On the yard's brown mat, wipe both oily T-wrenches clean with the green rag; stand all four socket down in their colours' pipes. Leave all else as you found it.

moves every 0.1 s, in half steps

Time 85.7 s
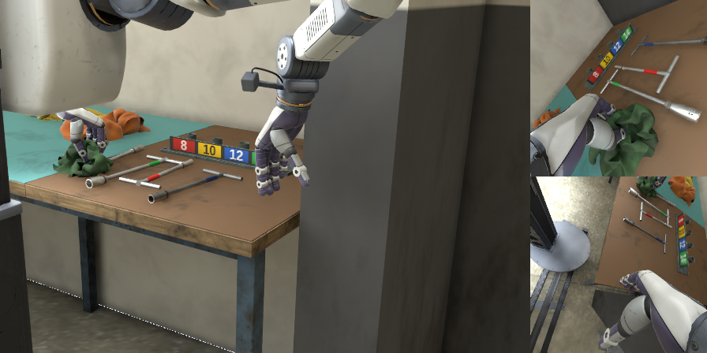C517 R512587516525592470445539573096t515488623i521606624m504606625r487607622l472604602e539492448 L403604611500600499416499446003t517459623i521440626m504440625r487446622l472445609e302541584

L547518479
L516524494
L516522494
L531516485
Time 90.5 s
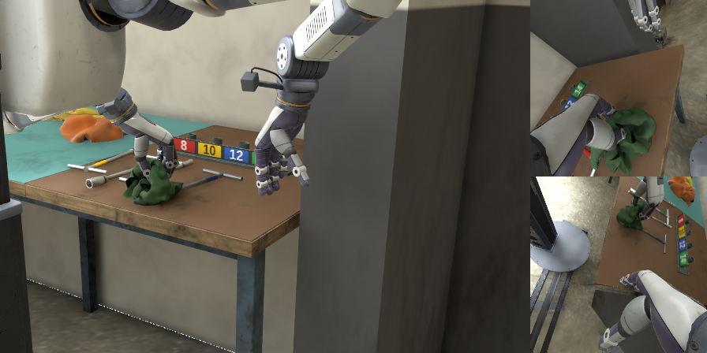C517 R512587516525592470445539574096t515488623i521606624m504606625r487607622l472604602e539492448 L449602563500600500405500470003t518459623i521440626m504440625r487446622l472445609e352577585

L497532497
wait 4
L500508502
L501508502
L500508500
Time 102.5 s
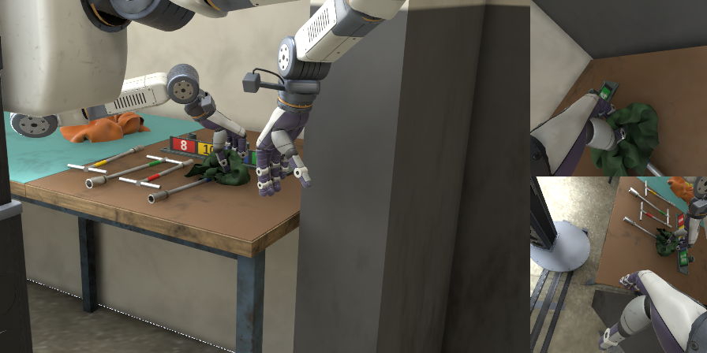C517 R513587516525592470444539574096t515488623i521606624m504606625r487607622l472604602e539492448 L485606605500600500410500457003t517459623i521440626m504440625r487446622l472445609e381573591

L520506485
L468506521
L475506518
L528506478
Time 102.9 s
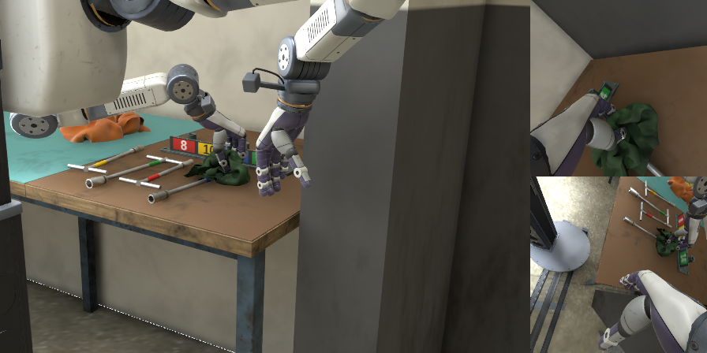C517 R513588516525592470444539574096t515488623i521606624m504606625r487607622l472604602e539492448 L485606605500600501410500457003t517459623i521440626m504440625r487446622l472445609e382573591

L548506465
L530506481
hold
hold
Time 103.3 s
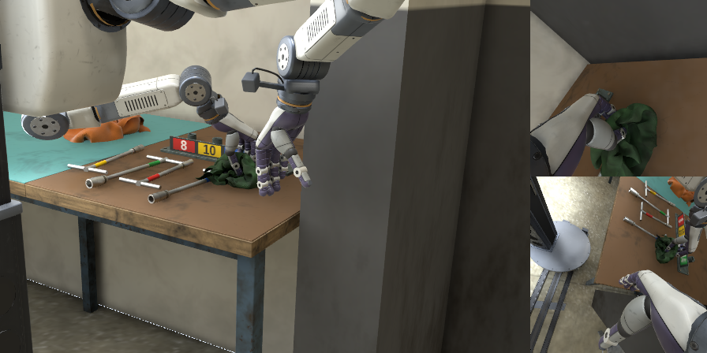C517 R513587516525592470444539574096t515488623i521606624m504606625r487607622l472604602e539492448 L492606600499600500409500458003t517459623i521440626m504440625r487446622l472445609e388573588

hold
hold
L501480496
L500454494
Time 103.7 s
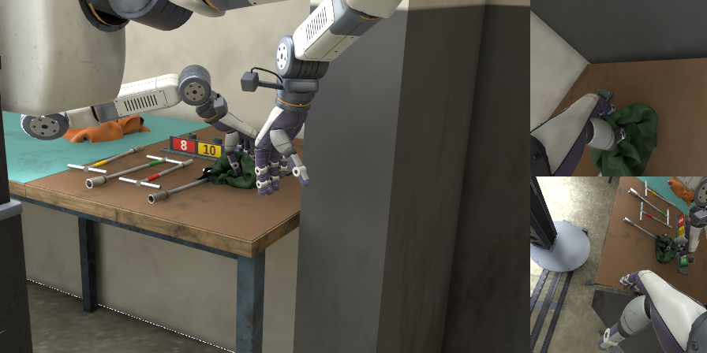C517 R512587516525592470445539574096t515488623i521606624m504606625r487607622l472604602e539492448 L492605600499600500409500457003t517459623i521440626m504440625r487446622l472445609e388573589

L501426490500502500500
L500406484500504500500
L504398476500504500500
L509404465500506500500
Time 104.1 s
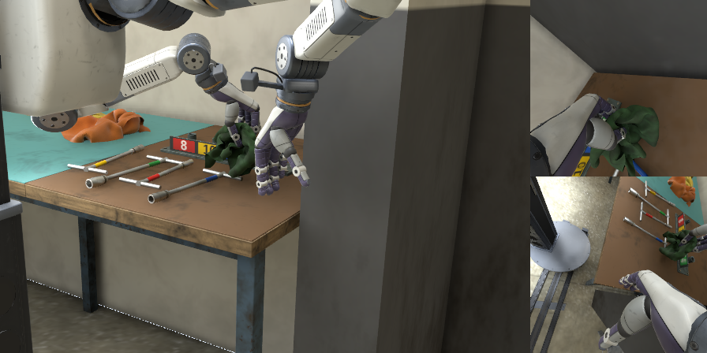C517 R512587516525592470445539574096t515488623i521606624m504606625r487607622l472604602e539492448 L492589597500600500409500459003t517459623i521440626m504440625r487446622l472445609e393568592

L513428439500508500500
L517458416500510500500
L520498404500512500500
L519532410500510500500e517504482
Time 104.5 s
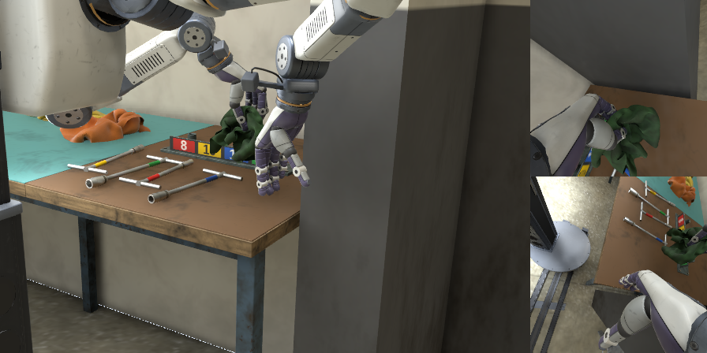C517 R512587516525592470445539573096t515488623i521606624m504606625r487607622l472604602e539492448 L496577581500600501406501466003t517459623i521440626m504440625r487446622l472445609e401567589

L513568431498508501500e497506495
L508588459498506500500e484518490
L504592476
L502580486
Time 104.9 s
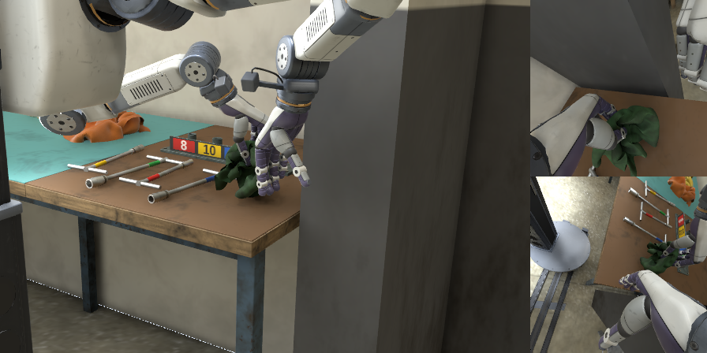C517 R512587516525592470445539574096t515488623i521606624m504606625r487607622l472604602e539492448 L498591570500600500405500470003t517459623i521440626m504440625r487446622l472445609e399570586

L502560492500502500500
L501540496
L500520500
hold
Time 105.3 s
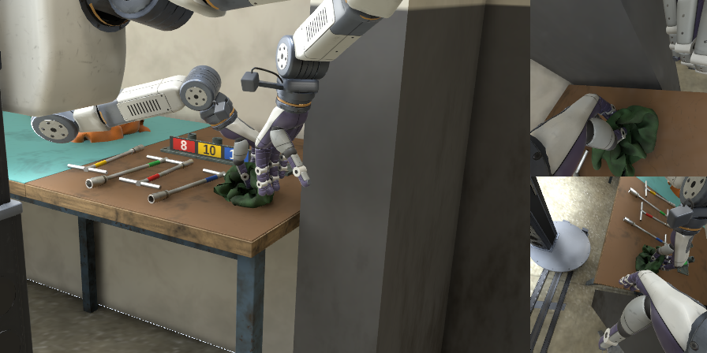C517 R512587516525592470445539574096t515488623i521606624m504606625r487607622l472604602e539492448 L498603568500600500404500471003t518459623i521440626m504440625r487446622l472445609e397573583

hold
hold
L497476505500504500500
L491450510500510500500
